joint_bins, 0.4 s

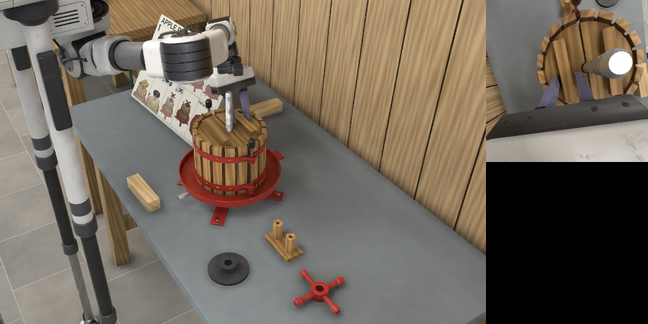R joints 79 107 -97 136 -96 92 147, 566 -157 221, 0 -39 -92, -100 1 0, 32. Torso joints 685. Base. Camera -100 -1236 1048, 42 67 -61, 85 -53 0

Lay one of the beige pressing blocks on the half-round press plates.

129 134 141 123 141 132 121 75 128 128 128 128
